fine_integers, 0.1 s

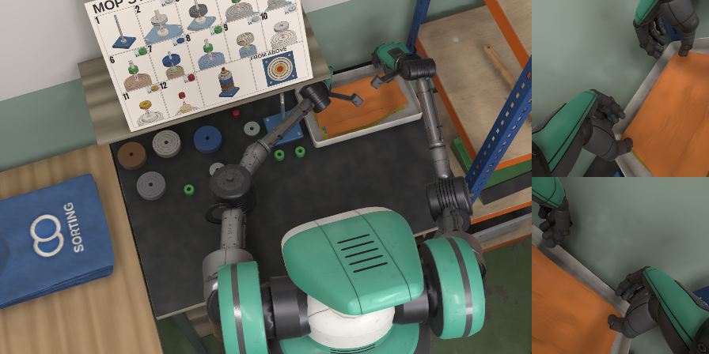R 730 -230 76, 13 2 -99, 95 28 13, 34, tips 15 22 124, 21 71 126, 4 72 126, -13 72 121, -28 74 109. L 695 -59 71, 14 1 -99, -95 28 -13, 35, tips 15 -22 125, 21 -71 125, 4 -72 125, -12 -72 121, -27 -74 109. Base. Camera -278 143 1709, 41 -1 -91, -12 -99 -4
72975,-22991,7616,18327,24379,1394,3431,1538,2213,12405,2127,7134,12568,396,7154,12558,-1284,7185,12133,-2758,7409,10902,69502,-5914,7114,-18084,24176,-1108,3455,1475,-2184,12452,2113,-7119,12521,395,-7158,12499,-1240,-7210,12148,-2748,-7423,10930,0,0,0

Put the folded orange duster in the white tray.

72424,-23081,8067,18081,24494,1497,3456,1546,2102,12410,2130,7127,12570,399,7147,12562,-1282,7201,12135,-2750,7416,10899,68952,-6007,7568,-18037,24115,-1164,3457,1468,-2197,12452,2109,-7113,12523,370,-7091,12530,-1222,-7233,12116,-2703,-7402,10873,-10,-26,-3
